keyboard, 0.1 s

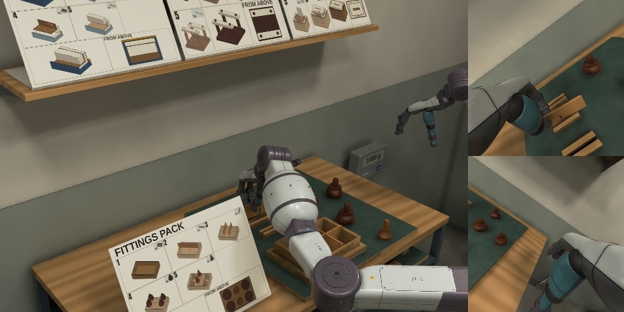R 685 759 1802, 0 100 0, -65 0 76, 119, tips 21 -14 152, 30 130 154, 6 130 155. L 85 919 1556, 0 100 0, 60 0 -80, 0, tips 22 -47 154, 30 -66 153, 6 -68 154. Base. Camera 1026, 1 43 90, 100 -3 0

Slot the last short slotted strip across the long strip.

L> d6 r8 s6 e4 thumb 0 -4 -2 index 0 3 -2 middle 1 1 -1
